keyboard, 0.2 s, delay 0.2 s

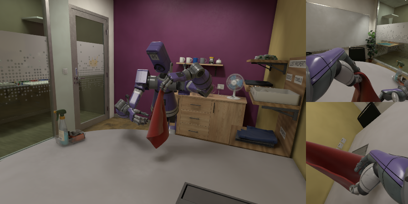R -27 365 1141, 98 17 -6, -10 22 -97, 40, tips 14 19 124, 21 74 125, 4 74 126, -13 75 121. L 62 153 1056, -63 74 21, 62 32 72, 0, tips 15 -39 124, 22 -52 126, 4 -51 127, -12 -47 122. Base. Camera 617, 1 22 97, 100 -4 0

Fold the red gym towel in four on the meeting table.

R> d18 f2 s1 x2 thumb 1 1 0 index 0 -1 0 middle 0 -1 0 ring 0 -1 0
